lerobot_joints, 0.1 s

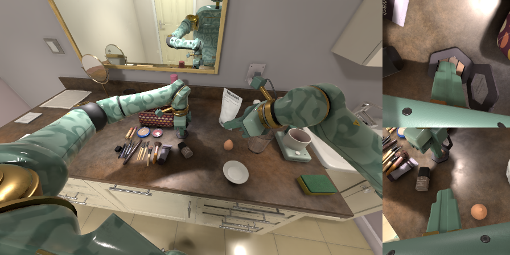R joints 80 18 -63 102 -128 79 -24, 505 81 177, 17 70 -69, 97 -23 0, 0. L joints 73 47 -66 93 -146 115 -59, 533 282 19, 1 -1 -100, 88 47 0, 0. Torso joints 265. Camera 168 38 472, 64 34 -69, 47 -88 0
{"right_j1.pos": 79.8, "right_j2.pos": 18.5, "right_j3.pos": -62.6, "right_j4.pos": 101.9, "right_j5.pos": -128.2, "right_j6.pos": 79.2, "right_j7.pos": -23.7, "right_grip.pos": 0, "left_j1.pos": 73.3, "left_j2.pos": 47.2, "left_j3.pos": -66.0, "left_j4.pos": 92.9, "left_j5.pos": -145.8, "left_j6.pos": 114.5, "left_j7.pos": -58.6, "left_grip.pos": 0, "t1.pos": 265.1}

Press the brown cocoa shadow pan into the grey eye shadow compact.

{"right_j1.pos": 79.9, "right_j2.pos": 18.5, "right_j3.pos": -62.5, "right_j4.pos": 101.9, "right_j5.pos": -128.1, "right_j6.pos": 79.3, "right_j7.pos": -23.7, "right_grip.pos": 0, "left_j1.pos": 73.7, "left_j2.pos": 47.3, "left_j3.pos": -66.2, "left_j4.pos": 93.3, "left_j5.pos": -145.5, "left_j6.pos": 115.0, "left_j7.pos": -58.5, "left_grip.pos": 0, "t1.pos": 264.4}
